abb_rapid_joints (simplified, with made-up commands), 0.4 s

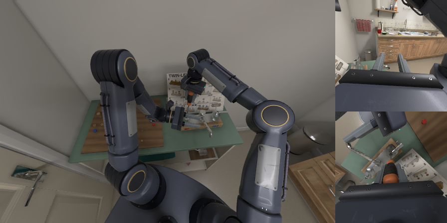R joints -20 66 55 51 -60 99 -113, 507 118 1116, 0 -1 -100, 13 99 -1, 29. L joints -8 32 -22 129 89 79 -163, 391 37 1099, 23 -97 -5, -97 -23 0, 36. Torso joints 577. Base. Head 25 52. Camera 41 33 1584, 56 26 -79, 43 -90 0
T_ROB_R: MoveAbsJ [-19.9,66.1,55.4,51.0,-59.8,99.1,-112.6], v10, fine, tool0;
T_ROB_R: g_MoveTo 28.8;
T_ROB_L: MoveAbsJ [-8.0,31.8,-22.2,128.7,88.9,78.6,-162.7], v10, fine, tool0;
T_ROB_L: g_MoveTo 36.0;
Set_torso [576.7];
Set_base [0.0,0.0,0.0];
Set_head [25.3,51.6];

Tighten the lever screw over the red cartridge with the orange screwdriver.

T_ROB_R: MoveAbsJ [-20.5,65.4,52.9,51.0,-57.6,98.0,-96.5], v30, fine, tool0;
T_ROB_R: g_MoveTo 0.4;
T_ROB_L: MoveAbsJ [-8.0,31.7,-22.2,128.6,88.9,78.6,-162.7], v10, fine, tool0;
